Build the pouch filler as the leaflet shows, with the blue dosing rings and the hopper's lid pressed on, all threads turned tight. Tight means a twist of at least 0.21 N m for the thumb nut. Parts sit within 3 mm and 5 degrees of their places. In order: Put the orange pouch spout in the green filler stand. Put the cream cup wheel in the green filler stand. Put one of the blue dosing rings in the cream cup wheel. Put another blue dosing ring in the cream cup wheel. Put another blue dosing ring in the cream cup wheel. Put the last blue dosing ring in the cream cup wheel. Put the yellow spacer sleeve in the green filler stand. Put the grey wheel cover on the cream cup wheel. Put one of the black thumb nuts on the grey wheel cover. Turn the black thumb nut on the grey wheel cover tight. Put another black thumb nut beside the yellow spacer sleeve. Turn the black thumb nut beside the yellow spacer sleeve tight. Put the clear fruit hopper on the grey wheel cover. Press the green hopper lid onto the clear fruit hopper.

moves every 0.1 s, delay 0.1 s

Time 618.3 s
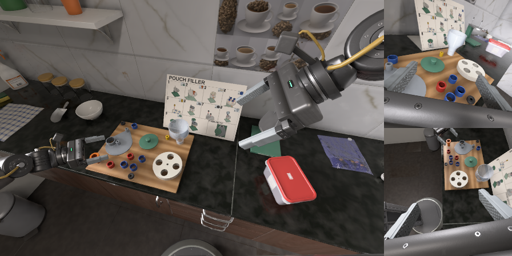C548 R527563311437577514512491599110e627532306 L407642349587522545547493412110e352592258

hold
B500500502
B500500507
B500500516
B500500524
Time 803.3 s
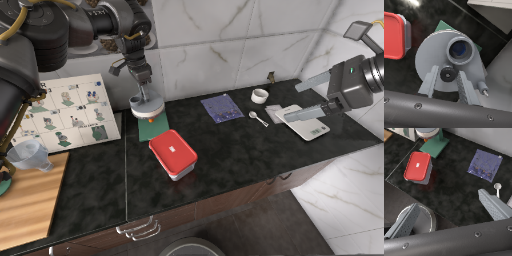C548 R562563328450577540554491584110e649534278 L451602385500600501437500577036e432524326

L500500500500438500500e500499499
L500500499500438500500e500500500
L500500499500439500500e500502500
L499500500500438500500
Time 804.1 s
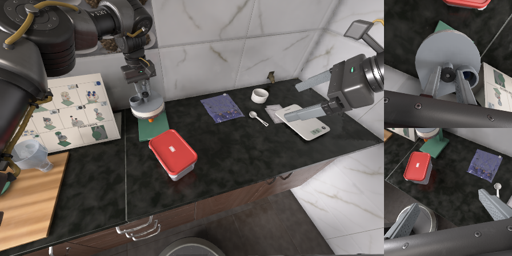C548 R562563328450577540554491584110e649534278 L452601385499600500416499445026e433527326

hold
hold
hold
hold
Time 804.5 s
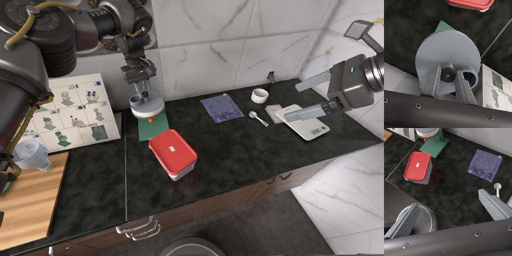C548 R562563328450577540554491584110e649534278 L451601385500600500417500444026e433527327

L499500500500523500500e498493498
L499500500500545500500
L499500501500560500500
L499500501500562500500
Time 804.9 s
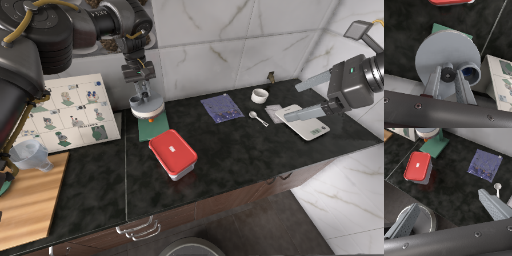C548 R562563328450577540554491584110e649534278 L451601385499600500403499476026e433525326

L499500501500563500500
L499500501500562500500
L499500501500562500500e500493498
L500500500500562500500e499499500
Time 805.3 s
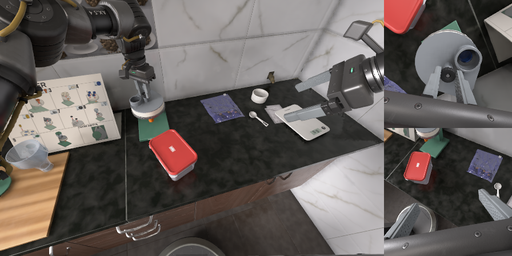C548 R562563328450577540554491584110e649534278 L451601385500600501416499554026e432521325

L500500500500562500500
L500500500499562500500e501500500
L500500500499562500500e502501500
L500500500499562500500e502503501
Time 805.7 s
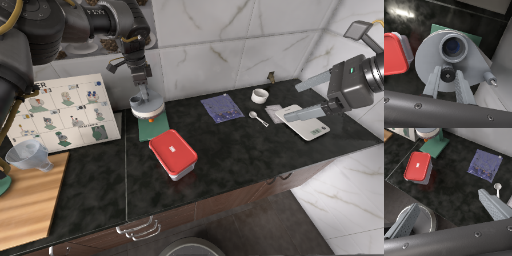C548 R562563328450577540554491584110e649534278 L451602385500600501482499598026e432520325

L500500500499562500500
L500500500499562500500e502500499
L500500499500562500500e501502501
L500500499500561500500e501503501
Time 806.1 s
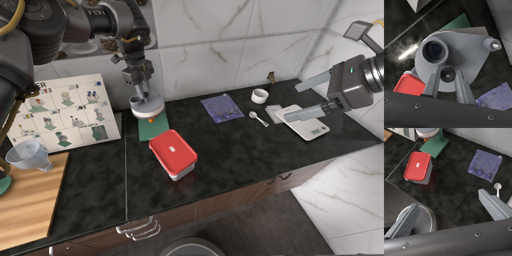C548 R562563328450577540554491584110e649534278 L451601385501600500559499581026e432520324

L500500499500562500500e502501501
L500500499500562500500e503500500
L500500499500562501500e503500500
L500500499500561500500e502502501
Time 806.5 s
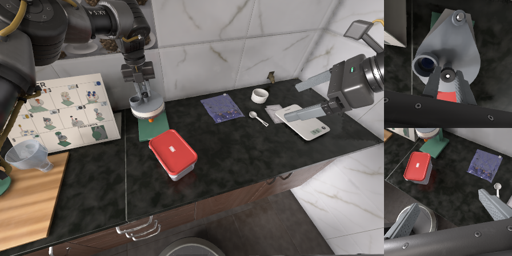C548 R562563328450577540554491584110e649534278 L451601385501600500599499513026e432520325

L499500499500562500500e501501501
L499500499500562500500e501500500
L499500499500562500500e501500500
L499500499500562500500e500500500
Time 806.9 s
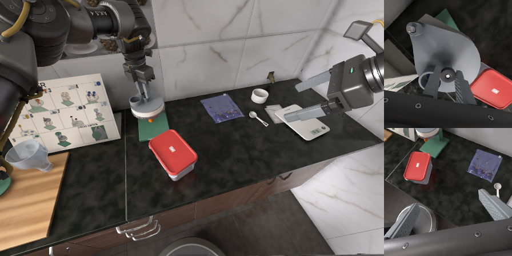C548 R562563328450577540554491584110e649534278 L451602385500600499578499437026e433521325

L499500499500562500500e499500500
L499500499500562500500e499499499
L499500499500562500500e499498499
L498500500500558500510
